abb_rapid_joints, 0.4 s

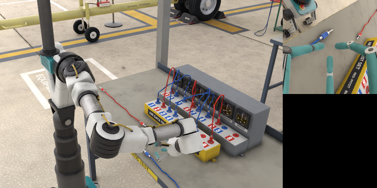R joints 113 107 -125 108 130 -77 -40, 304 -413 74, 4 76 -64, 83 33 44, 28, tips 0 -20 200, 17 10 200, -18 10 200. Torso joints 378. Base. Camera -408 -1311 1020, 49 72 -49, 83 -56 1
MoveAbsJ [112.7,107.0,-125.4,107.9,130.2,-76.8,-40.4], vmax, fine, tool0;
g_MoveTo 27.6;
Set_thumb [0.0,-20.3,199.7];
Set_index [17.3,9.8,199.7];
Set_middle [-17.7,10.3,199.5];
Set_torso [378.2];
Set_base [0.0,0.0,0.0];

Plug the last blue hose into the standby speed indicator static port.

MoveAbsJ [111.2,105.4,-129.6,106.3,133.0,-74.1,-40.6], vmax, fine, tool0;
Set_thumb [0.0,-20.4,199.9];
Set_index [17.4,9.6,199.7];
Set_middle [-17.7,10.2,199.8];
Set_base [0.2,0.0,0.0];
